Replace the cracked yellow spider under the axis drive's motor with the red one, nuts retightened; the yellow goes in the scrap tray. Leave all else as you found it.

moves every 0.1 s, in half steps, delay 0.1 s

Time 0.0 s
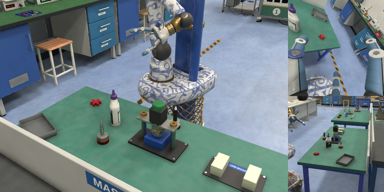C530 R494612575413543477471493595142t500418647i571541647m429541647e508561655

hold
R501500497497502499500t500506500i495497500m505497500
R506500494495506493500t500512500i490494500m510494500
R510500486492510488500t500511500i490494500m510494500
R514500478486516484500t500509499i491495499m509495499
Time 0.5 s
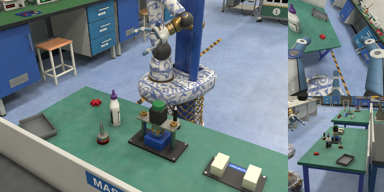C530 R495612573414546479475497597126t500429647i562535647m438535647e510560654

R518500473482520479500t500506500i491495500m509495500
R521500469480522477500t500505500i490495500m510495500
R522502467479524476500t500506500i490494500m510494500
R520502466480524477500t500507500i490494500m510494500
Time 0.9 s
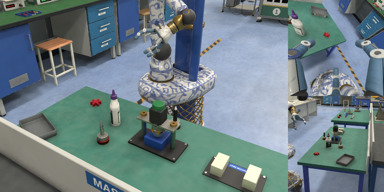C530 R499613567419557485491514599104t500436647i550529647m450529647e514558647

R519502464478524478500t500508500i490494500m510494500
R521502463478526478500t500508500i490494500m510494500
R519502462480526477500t500508500i490494500m510494500
R518502460480524479500t500508500i490494500m510494500
